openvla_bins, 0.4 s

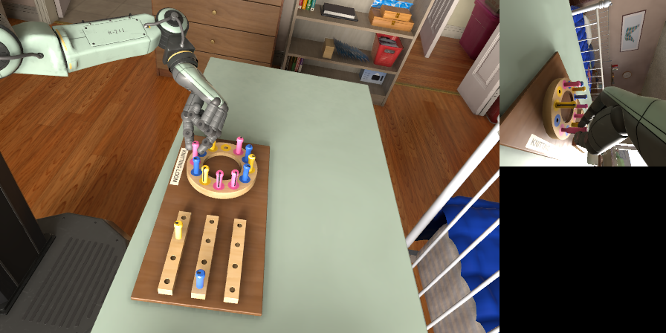R -116 -48 745, -26 96 -1, 94 25 -25, 0, tips 20 44 148, 21 70 150, 8 54 76, -13 51 67. Camera 582, 13 -70 -70

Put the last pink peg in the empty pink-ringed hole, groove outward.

127 131 131 128 128 128 1 128 128 128 128 128 128 128 128 128 128 128 128
